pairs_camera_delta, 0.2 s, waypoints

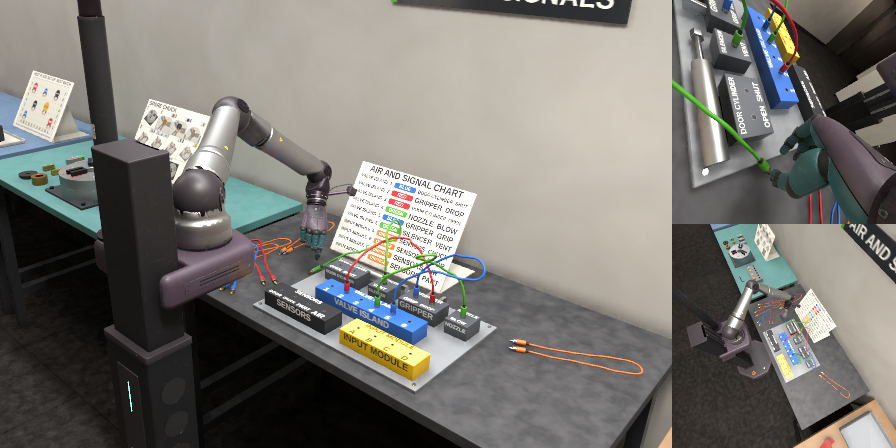R -55 83 1936, -11 91 40, 2 40 -92, 13, tips 15 27 124, 15 67 125, 7 44 73, -10 40 66, -22 39 60. Base. Camera 1726, 2 -92 -40

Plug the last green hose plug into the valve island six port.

position x=+0 y=+3 z=+2 rotation rx=+0.2 ry=-0.1 rz=+0.0 grip=+1 thumb thumb_x=+0 thumb_y=+0 thumb_z=+0 index index_x=+0 index_y=+0 index_z=+0 middle middle_x=+0 middle_y=+0 middle_z=+0 ring ring_x=+0 ring_y=+0 ring_z=-1 little little_x=+0 little_y=+0 little_z=+0
